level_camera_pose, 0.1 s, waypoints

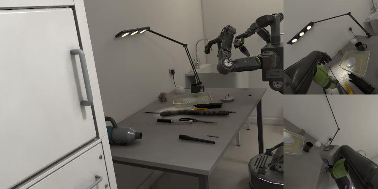R 799 307 2545, -23 95 19, -77 -30 57, 14, tips 18 28 124, 21 60 125, 4 54 123, -12 63 121, -27 67 109. L 497 281 2159, -19 96 22, 65 29 -70, 70, tips 15 -4 124, 21 -89 125, 4 -90 125, -12 -90 122, -28 -92 108. Base. Camera 713, -3 23 97, 99 14 0
R700577886477595519423470557014t500500500i500500500m500500500r500500500l500500500 L624570790481596522565529430070t500500500i500500500m500500500r500500500l500500500 B500500500

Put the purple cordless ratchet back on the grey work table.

R700576886478595520423470556000t491514496i500496499m500499499r500498499l501496499 L624570790480596522565529430070 B501497500
